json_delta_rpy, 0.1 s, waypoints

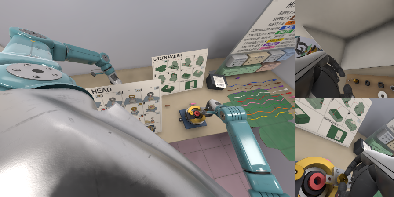R 517 -80 103, 0 0 -100, 96 30 0, 9, tips 17 30 106, 17 65 108, 6 43 68. L 281 460 106, 0 0 -100, 4 100 0, 11, tips 17 -28 107, 18 -66 107, 6 -44 74. Base. Head 39 58. Camera 85 43 674, 41 33 -85, 63 -78 0

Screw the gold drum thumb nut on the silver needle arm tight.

{"right": {"position": {"x": 1.2, "y": 0.0, "z": -1.2}, "rotation": {"roll": -0.2, "pitch": 0.1, "yaw": -0.8}, "grip": 0.00, "thumb": {"thumb_x": 0.6, "thumb_y": 3.1, "thumb_z": -1.1}, "index": {"index_x": 1.0, "index_y": -2.8, "index_z": -1.1}, "middle": {"middle_x": 0.0, "middle_y": -0.1, "middle_z": 0.4}}, "left": {"position": {"x": 0.2, "y": 0.0, "z": -0.1}, "thumb": {"thumb_x": 0.0, "thumb_y": 0.1, "thumb_z": 0.0}, "index": {"index_x": -0.1, "index_y": -0.4, "index_z": 0.1}, "middle": {"middle_x": 0.1, "middle_y": -0.1, "middle_z": -1.3}}, "base": {"forward": -0.1, "left": 0.1, "turn_left": 0.0}}
